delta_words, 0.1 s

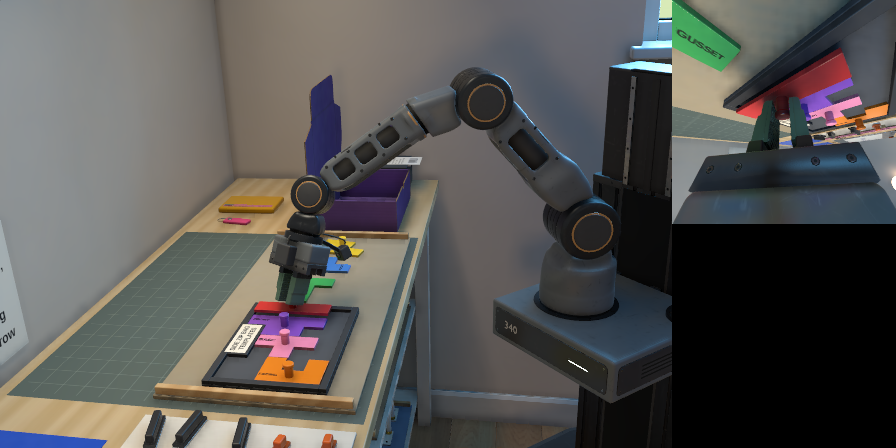R -116 577 1190, -27 91 -30, 74 0 -67, 16. Base. Camera 1451, -2 35 94, 100 6 0

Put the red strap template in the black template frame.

R down 5 away 1 close 7 B500500500
